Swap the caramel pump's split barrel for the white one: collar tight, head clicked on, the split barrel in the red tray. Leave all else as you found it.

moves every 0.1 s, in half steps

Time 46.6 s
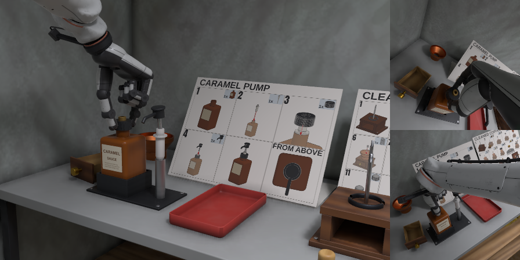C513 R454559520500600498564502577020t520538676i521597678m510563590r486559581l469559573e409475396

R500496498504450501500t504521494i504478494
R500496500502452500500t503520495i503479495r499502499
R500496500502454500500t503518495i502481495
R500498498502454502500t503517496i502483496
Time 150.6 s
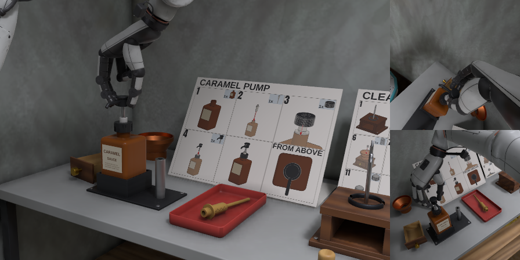C513 R454545519500600500412500548029t521541677i534591678m509592678r486558587l469556579e428482423

Rr500500503l501500502
Rr500500503l501500502
Rr500500503l501500502
Rr500500503l500500502
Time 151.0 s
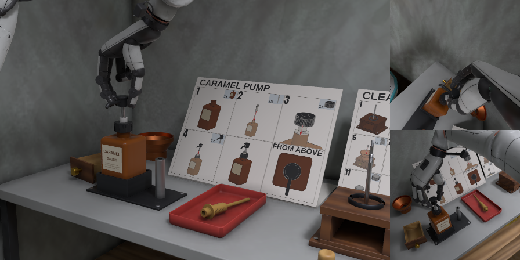C513 R454545519500600500412500548029t521541677i534592678m509592678r486558592l469556583e428482423

hold
Rl501499501
Rl501499501
hold
Rt500504500i500497500m500498500
Rt500506500i500495500m500496500
Ri500495500m500496500
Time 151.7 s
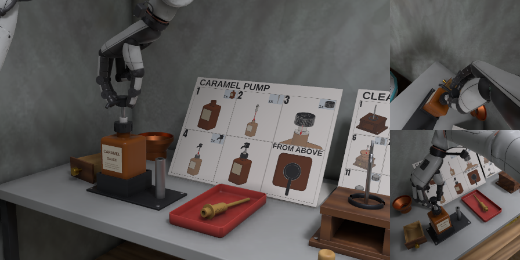C513 R454545519500600500412500548026t522543677i534590678m509591678r486557594l470555585e428482423

Rt500502499i500500499m500501500
Ri500502500r500500499l500500499
R498496498r500500498l500500498
R498494498t500502500i500499500m500499500
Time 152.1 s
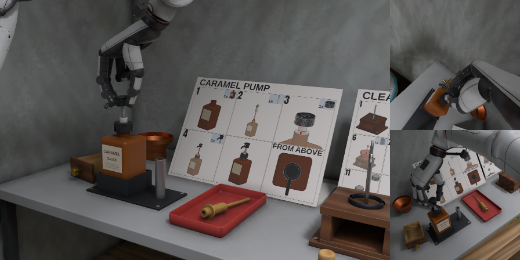C513 R454545519500600500412500548023t522545676i534589678m509591678r486557593l470555584e428482423

hold
Ri500499500r500500499
R500498498
hold
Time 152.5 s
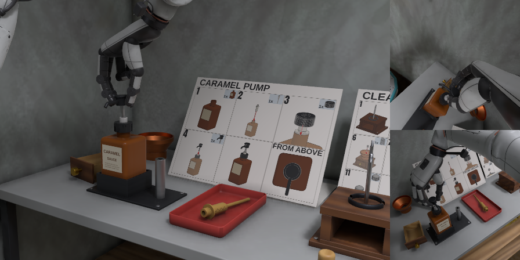C513 R454545519500600500412500548022t522546677i534589678m509590678r486557592l470555583e428482423

hold
Rt500501500
hold
Rt500499500i500501500m500501500
Ri500502500m500502500
Rt500498500i500503500m500503500
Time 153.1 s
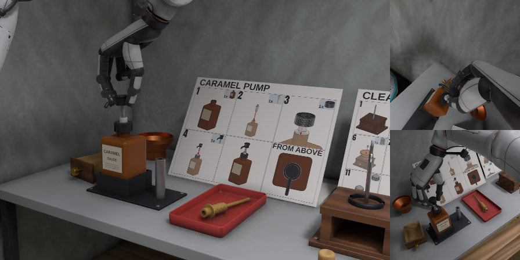C513 R454545519500600500412500548025t522545677i534590678m509592678r486557591l470555583e428482423

Rt500497500
Rt500497500m500499500
Rr500500501l500500501
Rt500505500i500497500m500497500r500500502l500500502
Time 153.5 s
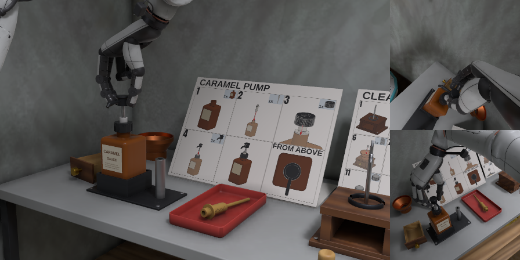C513 R454545519500600500412500548028t521542677i534592678m509592678r486557592l469555583e428482423

Rt500506500i500495500m500495500
Rt500506500i500495500m500495500
Rt500501500i500494500m500499500
Rt500510497i499497499m500496498r500500499l501500499
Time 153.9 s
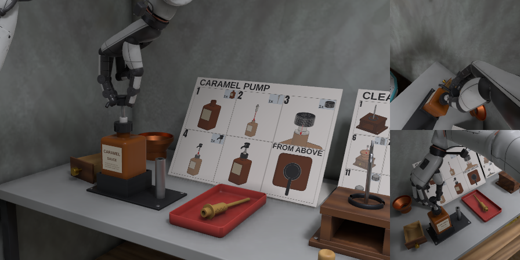C513 R454545519500600500412500548021t522545678i534585678m509589679r486557593l469555585e428482423

Rt501520493i498494497m500492496r500500496l501501496
Rt502520493i498494497m500491496
R498494498t501517495r500500496l501501496
R498490498t501516495i499492498r500500496l501501497
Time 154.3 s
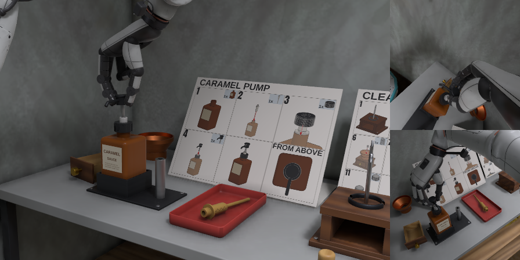C513 R454544519500600500412500548018t522548676i533586678m509589678r486557588l470557580e428482423

R498490498r500500496l501501497
R500492498i499493498r500501496l500501497
Rr500501496l500501497
hold
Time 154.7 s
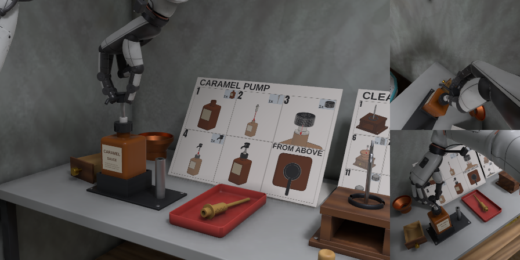C513 R454543519500600500412500548018t522548676i534586678m509589678r486558583l470558575e428483423

Rr499501496l500501497
hold
R498500498t501518494i499492497m499489495r499502498l500501498
R498508498t501520494i498491497r500502499
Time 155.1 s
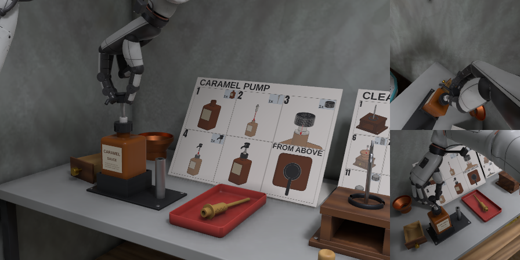C513 R454544519500600500412500548018t522548676i534586677m508589678r486559580l469559573e428483423

R498514498r500502499
R498514498
R500512498t502521493
R500514500t502524492i499490497m500488496
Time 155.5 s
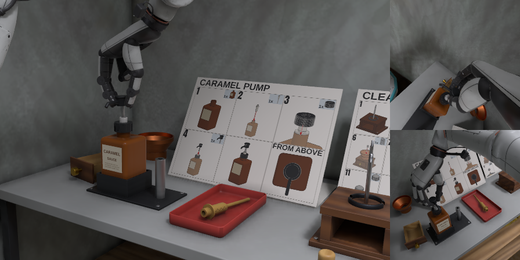C513 R454545519500600500412500548017t522548676i533585677m508588677r486561580l469560572e428482423

R500516500t502527491i499489496m500487495
R498518500t503530489i498487496m500485494
R498520498
R498520500m499486495
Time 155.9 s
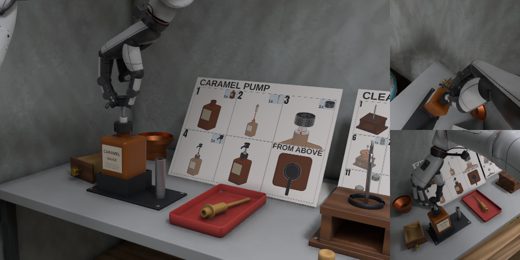C513 R454546519500600501412500548016t522548676i534584677m508588677r486561580l469560572e428482423

R500522500
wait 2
R498510500
R498498500t502523492i498491497m500490496
R498496500t501508498i499497499m500496499
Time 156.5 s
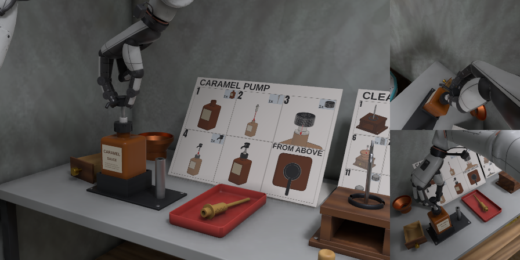C513 R454545519500600500412500548017t521548676i533585677m508588677r486561580l469560572e428482423

R498496500t500499500i500501500m500500499
Rt500499500m500501500
Rt500499500i500501500m500501500
Rt500499500i500502500m500502500
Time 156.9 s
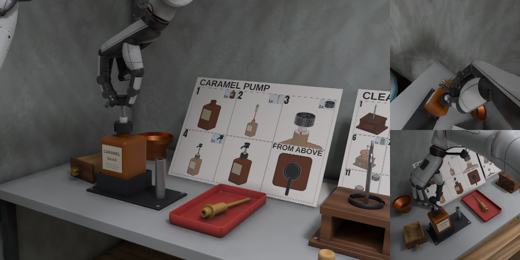C513 R454545519500600500412500548021t521545677i534586678m508590677r486561580l469560572e428482423

Rt500498500i500503500m500503500
Rt500498500
Rm500500499
Rm500498500
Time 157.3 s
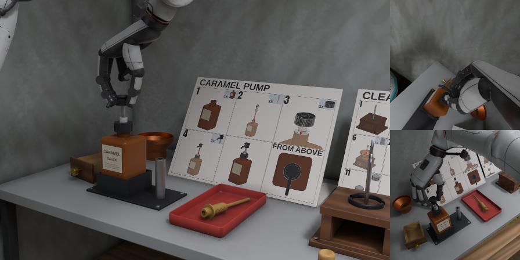C513 R454545519500600500412500548026t521543677i534589678m508592677r486561580l469560572e428482423

Rm500498500
hold
hold
Rr501500501l500500501
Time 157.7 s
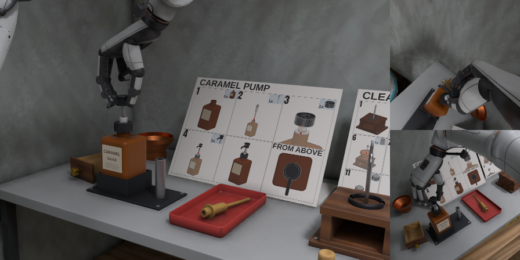C513 R454545519500600500412500548025t521543677i534589678m508590677r486561580l469560572e428482423

hold
hold
Rr499500500
hold
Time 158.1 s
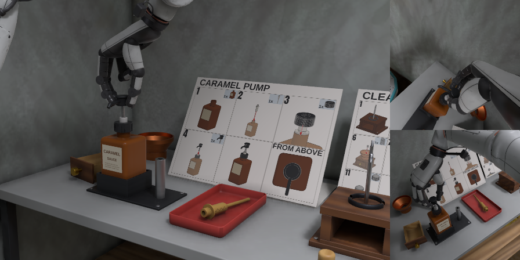C513 R454545519500600500412500548025t521543677i534589678m508590677r487561581l469560573e428482423

hold
hold
hold
Rt500504500i500497501m501497501r500497513l501496511
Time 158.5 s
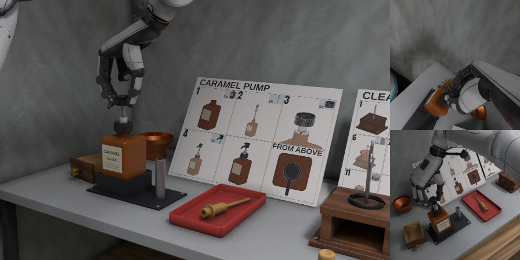C513 R454545519500600500412500548025t521543677i534589678m508590677r486560581l469560573e428482423

hold
Rt500501500i500500499m501501500l501498508
Rt500501499i500501499m500501499r500500501l501500501
R500498498
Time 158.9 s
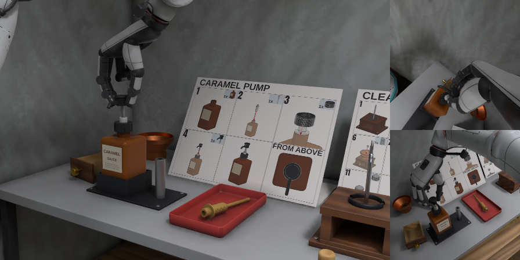C513 R454545519500600500412500548023t521545676i534588678m509590678r486557593l470556584e428482423

R500496498i500499500r500500498l500500499
Rt500501500m500499500l500500499
R498496498
R498496498
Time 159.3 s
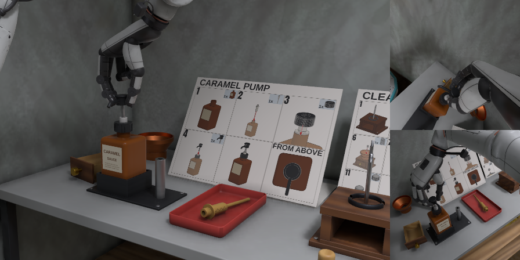C513 R454545519500600500412500548022t521545676i534588678m509590678r486557591l470556583e428483423

hold
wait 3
Rt500500499
Rt500499500i500501500m500501500
Rt500498500i500502500m500502500
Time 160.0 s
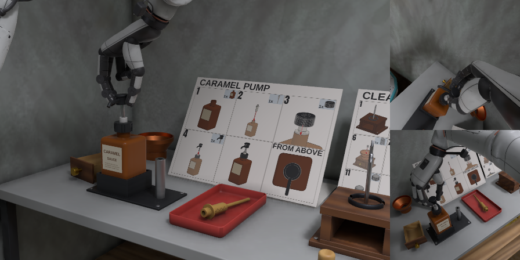C513 R454545519500600500412500548023t521544676i534588678m509589678r486557591l470556583e428482423

Ri500502500m500502500
Rt500498500m500501500
Rt500504500i500496500m500496500r500500502l500500502
Ri500496500
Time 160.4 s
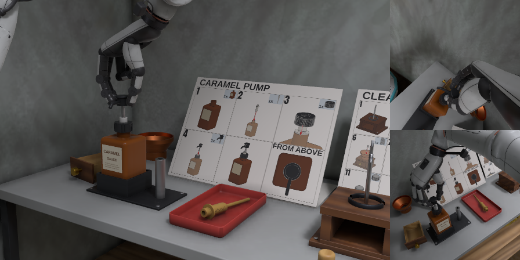C513 R454545519500600500412500548026t521542676i534590678m509591678r486557591l470556583e428482423

Ri500496500m500495500
Rt500501500i500501500m500499500
Rt501509497i499497499m500496498r500500499l501500498
Rt502519494i498492497m500492496r500500496l501501496
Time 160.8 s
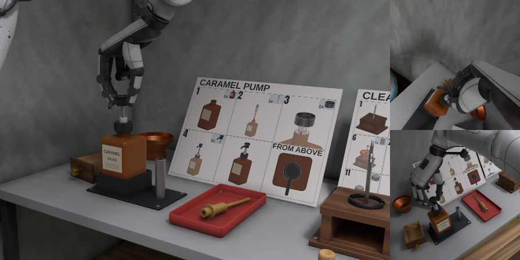C513 R454545519500600500412500548021t522545676i534587678m509588678r486557593l470555584e428482423

Rt502524492i498489496m499489495
Rr500500496l501501496
R500496498i498489497r500500496l501501497
R500492498r500500496l501501497
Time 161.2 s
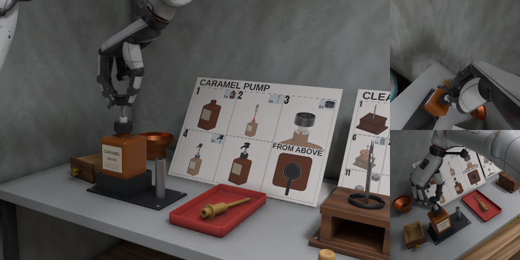C513 R454545519500600500412500548018t521547676i533586677m508588677r486557587l470557579e428483423

R498490498r500501496l500501497
R498492498
Rr499501496l500501497
R500496498
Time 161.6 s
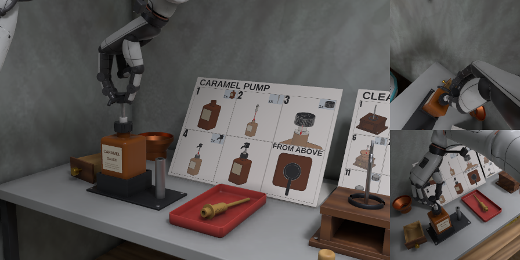C513 R454543519500600500412500548018t521547676i533586678m508588677r486558583l470558575e428482423

Rr499501497l500501497
hold
Rr500502498
R500504498t502526491i498487496m500487495r500502499
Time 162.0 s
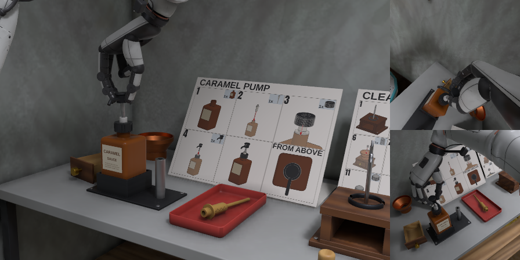C513 R454543519500600500412500548018t521547676i533586678m508587677r486560580l469559572e428483423

R499514496t502527490i498486495m500486494r500502499
R499518496t502528490
R500514498
R500518500
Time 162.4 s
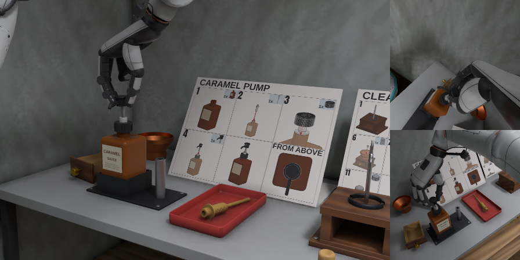C513 R454545519500600500412500548017t521547676i533585677m509587677r486561579l469559572e428482423

R500520498
R500520498
R500524500
R500526500
R500528498
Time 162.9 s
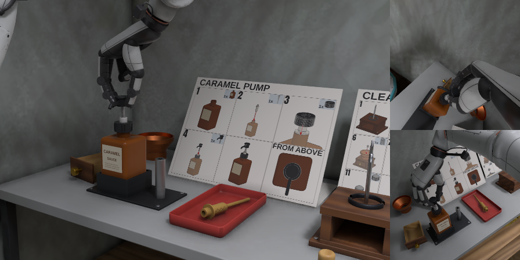C513 R454546519500600501412500548017t521547676i533585677m509587677r486561579l469559572e428482423

hold
R500530500
R500520500
R500506500
R500498500t502515496i499494498m500493498
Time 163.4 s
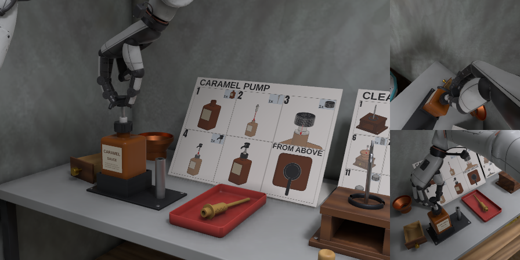C513 R454545519500600500412500548017t521547676i533585677m509587677r486561579l469559572e428482423

R500498498t499500500i500499500m500499500
R498498498t500499500i500501500m500501500
R498498498t500499500i500501500
Rt500499499i500502499m500502499
Ri500502500
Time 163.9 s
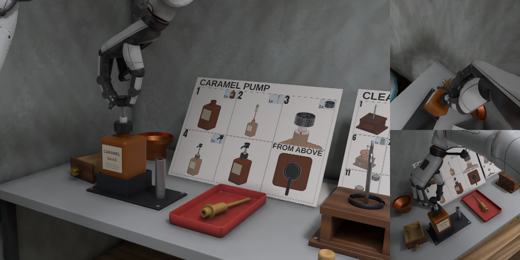C513 R454545519500600500412500548022t521544676i534586677m509588677r486561579l469559572e428483423

Rm500502499
Rm500501500
hold
Rm500499501
Rm500499500
Rr501500500l499500500
hold
hold
Rr499500500l501500500
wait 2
